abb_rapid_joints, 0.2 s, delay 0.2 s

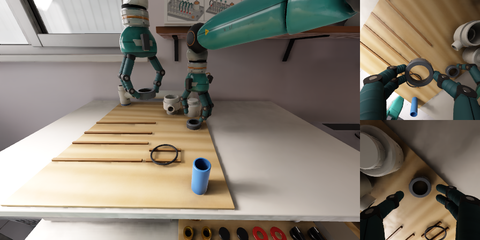R joints 91 19 -75 39 -94 81 -6, 604 -54 63, 0 0 -100, -71 -70 0, 65, tips 0 -42 145, 12 41 147, -12 41 146. L joints 96 41 -76 75 -87 87 4, 550 101 169, 1 0 -100, 64 -77 0, 49, tips 0 33 145, 12 -34 146, -12 -32 146. Torso joints 472. Base. Head 0 30. Camera 198 0 269, 87 0 -50, 0 -100 0
T_ROB_R: MoveAbsJ [90.8,18.5,-75.2,38.9,-94.2,81.0,-5.9], vmax, fine, tool0;
T_ROB_R: g_MoveTo 65.2;
T_ROB_R: Set_thumb [0.0,-41.7,145.5];
T_ROB_R: Set_index [11.5,40.6,146.6];
T_ROB_R: Set_middle [-11.5,40.6,146.4];
T_ROB_L: MoveAbsJ [96.3,41.1,-76.1,75.2,-87.3,87.1,3.7], vmax, fine, tool0;
T_ROB_L: g_MoveTo 48.8;
T_ROB_L: Set_thumb [0.0,32.8,145.2];
T_ROB_L: Set_index [11.5,-34.0,146.4];
T_ROB_L: Set_middle [-11.5,-32.2,146.3];
Set_torso [472.3];
Set_base [0.0,0.0,0.0];
Set_head [0.0,29.9];

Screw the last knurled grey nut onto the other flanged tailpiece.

T_ROB_R: MoveAbsJ [89.5,16.3,-76.0,35.3,-94.8,79.4,-7.6], vmax, fine, tool0;
T_ROB_R: g_MoveTo 65.7;
T_ROB_R: Set_thumb [0.0,-41.8,145.5];
T_ROB_R: Set_index [11.5,40.9,146.6];
T_ROB_R: Set_middle [-11.5,41.0,146.5];
T_ROB_L: MoveAbsJ [96.3,41.1,-76.1,75.3,-87.3,87.1,3.8], vmax, fine, tool0;
T_ROB_L: g_MoveTo 33.9;
T_ROB_L: Set_thumb [0.0,15.5,140.5];
T_ROB_L: Set_index [11.5,-19.5,143.5];
T_ROB_L: Set_middle [-11.5,-19.4,143.4];
Set_base [0.0,-0.1,0.0];
